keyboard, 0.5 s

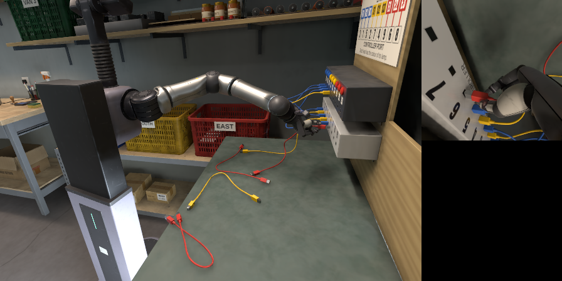R 386 338 870, 96 5 27, -8 99 12, 2, tips 11 30 105, 13 51 106, 5 37 54, -9 36 48. Base. Camera 521, -3 39 92, 100 7 0

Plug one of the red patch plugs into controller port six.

> d3 w2 q1 x2 thumb -1 -3 1 index 0 1 0 middle 0 0 2 ring 0 -1 3
